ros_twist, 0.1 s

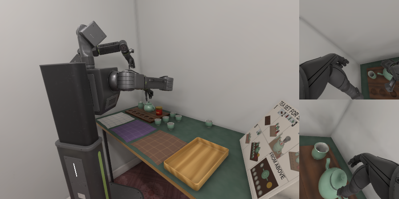R 612 -139 139, 0 0 -100, 99 -11 0, 68, tips 12 -1 104, 20 80 105, 5 80 105, -9 34 55, -18 33 50. L 568 -17 439, 0 0 -100, -100 0 0, 81, tips 13 10 103, 18 -89 104, 3 -90 105, -11 -90 102, -24 -88 86. Base. Camera -581 -550 483, 91 31 -27, 30 -95 -6

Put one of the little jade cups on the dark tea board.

right_twist: {linear: {x: -0.025, y: -0.012, z: 0.000}, angular: {x: 0.00, y: 0.00, z: 0.00}}
right_gripper: {position: 0.068}
right_thumb: {thumb_x: 0.000, thumb_y: 0.000, thumb_z: 0.000}
right_index: {index_x: 0.000, index_y: 0.000, index_z: 0.000}
right_middle: {middle_x: 0.000, middle_y: 0.000, middle_z: 0.000}
right_ring: {ring_x: 0.000, ring_y: 0.000, ring_z: 0.000}
right_little: {little_x: 0.000, little_y: 0.000, little_z: 0.000}
left_twist: {linear: {x: 0.000, y: 0.000, z: 0.000}, angular: {x: 0.00, y: 0.00, z: 0.00}}
left_gripper: {position: 0.081}
left_thumb: {thumb_x: 0.000, thumb_y: 0.000, thumb_z: 0.000}
left_index: {index_x: 0.000, index_y: 0.000, index_z: 0.000}
left_middle: {middle_x: 0.000, middle_y: 0.000, middle_z: 0.000}
left_ring: {ring_x: 0.000, ring_y: 0.000, ring_z: 0.000}
left_little: {little_x: 0.000, little_y: 0.000, little_z: 0.000}
cmd_vel: {linear: {x: 0.000, y: 0.000}, angular: {z: 0.00}}
